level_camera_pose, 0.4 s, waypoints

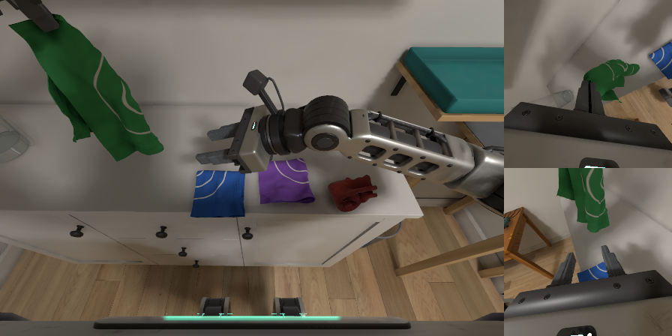R -79 293 260, -87 44 20, 22 0 97, 49. L -280 107 325, -24 82 52, 50 56 -66, 2. Base. Head 0 54. Camera 1286, 0 81 58, 100 0 0
R480573315413544520522500597049 L430527331476582552550556434002 B500500500 E500500

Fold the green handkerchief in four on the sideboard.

R476570313409535525526500596049 L430527332471583547564553445000
